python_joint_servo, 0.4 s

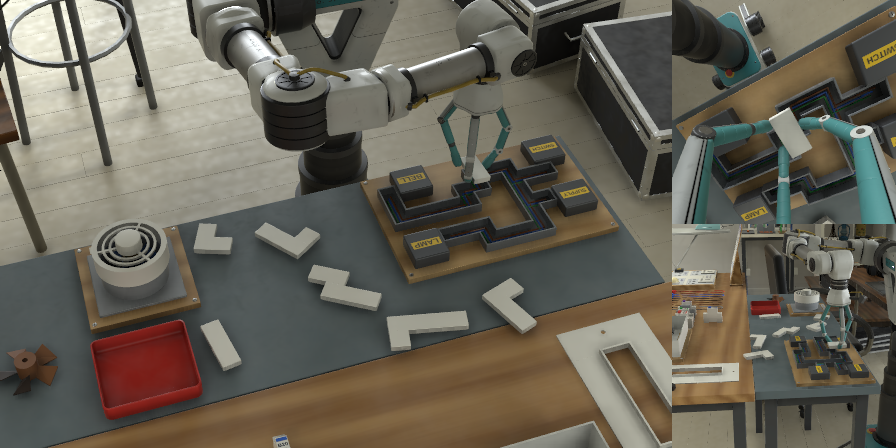R joints 104 -2 -91 102 -81 89 -111, 309 171 64, -2 -3 -100, 82 57 -3, 38, tips 0 -24 199, 25 14 200, -20 11 199. Torso joints 277. Camera 1679 -414 1372, -69 17 -70, 27 96 -3
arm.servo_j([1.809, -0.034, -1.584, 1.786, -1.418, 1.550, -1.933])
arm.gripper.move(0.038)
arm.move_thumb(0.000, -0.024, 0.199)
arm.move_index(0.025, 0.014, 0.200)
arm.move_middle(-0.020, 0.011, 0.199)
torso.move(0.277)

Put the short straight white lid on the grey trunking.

arm.servo_j([1.789, -0.017, -1.586, 1.833, -1.458, 1.494, -1.858])
arm.gripper.move(0.023)
arm.move_thumb(0.000, -0.022, 0.199)
arm.move_index(0.018, 0.010, 0.198)
arm.move_middle(-0.017, 0.011, 0.198)
